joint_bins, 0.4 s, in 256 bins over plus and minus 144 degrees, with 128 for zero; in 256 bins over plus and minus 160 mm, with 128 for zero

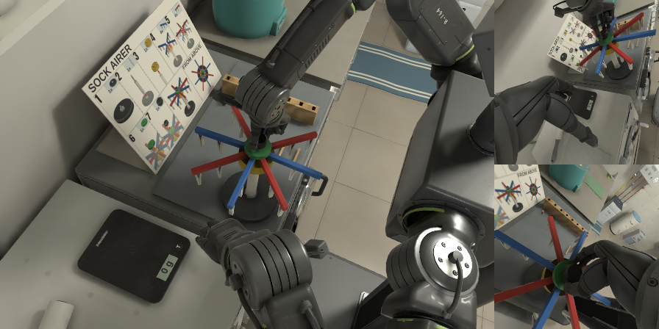R joints 135 -5 -126 97 133 -81 166, 413 21 266, 2 22 -98, -5 -97 -22, 33, tips 13 16 104, 20 62 106, 5 61 106, -8 35 47, -18 35 43. L joints 99 96 -67 134 108 -81 7, 337 306 344, -6 5 -100, -82 57 8, 81, tips 13 10 103, 18 -89 104, 3 -90 105, -11 -90 102, -24 -88 86. Torso joints 786. Base. Camera 264 512 939, 18 -52 -83, -91 -42 7

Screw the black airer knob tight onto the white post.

129 132 131 136 114 133 106 148 128 123 128 128 134 128 128 137 128 128 127 130 129 126 130 128 128 128 128 128 128 128 255 128 128 128 128 128 128 128 128 128 128 128 128 128 128 128 128 128 128 128
